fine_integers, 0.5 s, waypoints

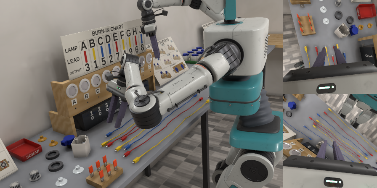R 452 -120 1087, -10 -12 -99, -36 93 -8, 25. L 468 317 911, 30 24 -92, 94 -23 24, 36. Base. Camera -138 1121 1393, 47 -81 -35, -88 -46 -11
45205,-12042,108731,5390,-29655,1587,2523,46778,31706,91103,-23895,-19437,-6136,3600,0,0,0

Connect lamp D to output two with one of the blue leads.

47183,-25802,96685,12038,-25618,3795,2361,52646,26083,87732,-21762,-18495,-6259,2416,0,1,-3
